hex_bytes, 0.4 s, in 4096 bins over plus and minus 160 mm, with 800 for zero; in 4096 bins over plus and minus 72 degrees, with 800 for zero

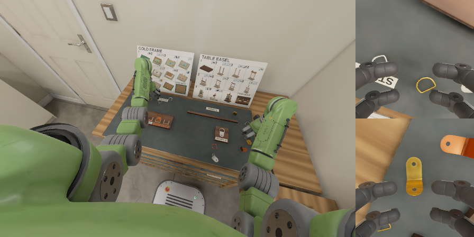R 420 626 305, 0 100 0, -96 0 -27, 36, tips 18 -26 131, 18 26 131, -18 26 131, -18 -26 131. L -188 628 595, 0 100 -1, -99 0 -15, 36, tips 18 26 130, 18 -26 131, -18 -26 131, -18 26 131. Base. Camera 1502, 0 83 56, 100 0 0

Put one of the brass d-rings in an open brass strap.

800800800800800800B6E80080080080080080080080080080080080071385280A7FF7F94FCB6C800800800800800800800800800800800800800800800
